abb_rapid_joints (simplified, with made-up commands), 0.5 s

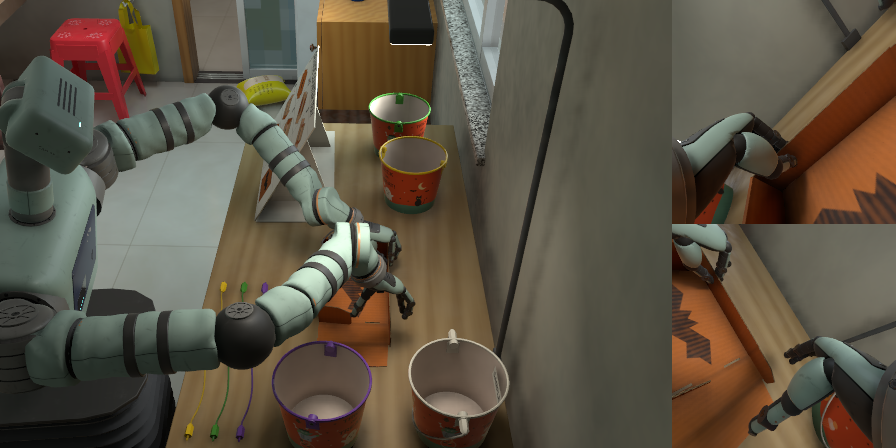R joints 101 29 -84 66 97 -77 77, 630 -1 91, -19 -2 -98, 97 14 -19, 81, tips 13 -11 103, 18 89 104, 3 89 105. L joints 97 55 -108 87 39 -41 108, 680 200 38, 28 -2 -96, -96 7 -28, 0, tips 13 -34 103, 18 -41 105, 5 -43 104. Torso joints 188. Base. Camera 466 -904 1041, 7 78 -63, 100 -9 0
T_ROB_R: MoveAbsJ [100.7,28.7,-83.5,65.9,97.0,-77.0,76.9], v10, fine, tool0;
T_ROB_R: g_MoveTo 80.6;
T_ROB_R: Set_thumb [13.0,-10.8,103.1];
T_ROB_R: Set_index [17.6,89.2,104.2];
T_ROB_R: Set_middle [3.3,89.4,105.5];
T_ROB_L: MoveAbsJ [97.2,54.9,-108.0,86.8,38.9,-41.2,108.5], v10, fine, tool0;
T_ROB_L: g_MoveTo 0.0;
T_ROB_L: Set_thumb [12.6,-33.9,103.2];
T_ROB_L: Set_index [18.0,-41.3,105.2];
T_ROB_L: Set_middle [5.0,-42.8,104.4];
Set_torso [187.6];
Set_base [0.0,0.0,0.0];

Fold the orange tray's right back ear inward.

T_ROB_R: MoveAbsJ [98.8,29.8,-86.4,74.9,91.7,-76.5,87.0], v100, fine, tool0;
T_ROB_R: Set_thumb [13.4,-10.2,103.0];
T_ROB_R: Set_index [17.8,89.1,104.0];
T_ROB_R: Set_middle [3.5,89.2,105.4];
T_ROB_L: MoveAbsJ [96.0,54.1,-108.0,85.6,37.9,-40.6,108.7], v20, fine, tool0;
T_ROB_L: Set_thumb [16.8,-62.4,87.0];
T_ROB_L: Set_index [14.7,-18.8,92.0];
T_ROB_L: Set_middle [4.1,-32.3,98.5];
Set_base [0.0,-0.1,0.0];
